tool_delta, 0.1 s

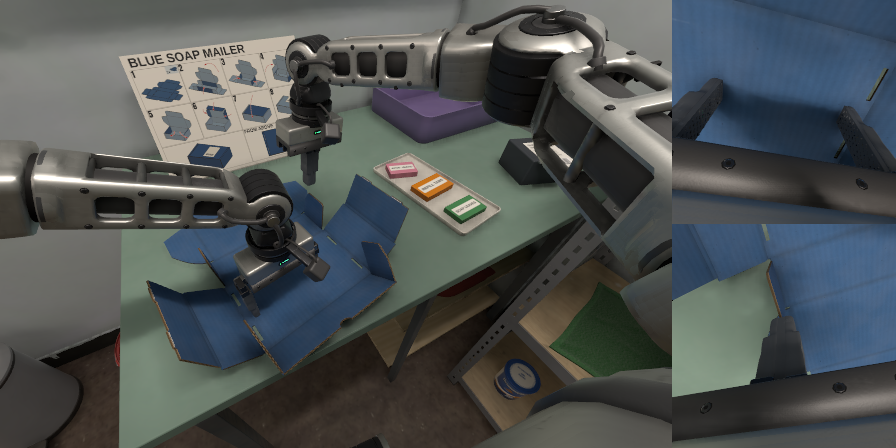R -54 336 459, -8 100 -4, -79 -9 -61, 0. L -91 437 266, 0 100 0, -77 0 -63, 109. Base. Head -20 46. Camera 452, 0 71 70, 100 0 0

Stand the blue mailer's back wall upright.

R465499505500499498501 L500502515497500500501 E500500
